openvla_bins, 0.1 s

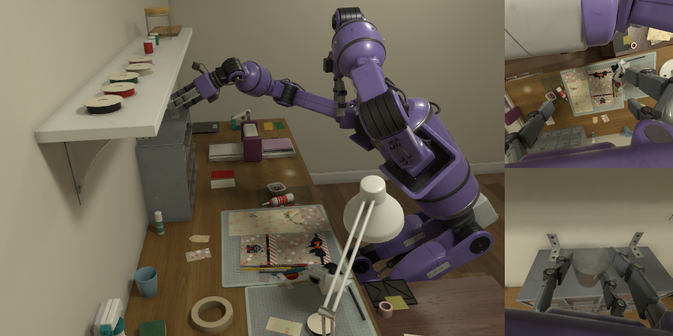R -282 -239 1522, -86 45 22, 9 -29 95, 62. L 271 -180 1228, 5 89 45, 8 44 -89, 128. Camera 869, -3 -89 -45

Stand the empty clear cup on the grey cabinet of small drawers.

120 133 131 128 127 130 119 128 128 128 128 128 128 255
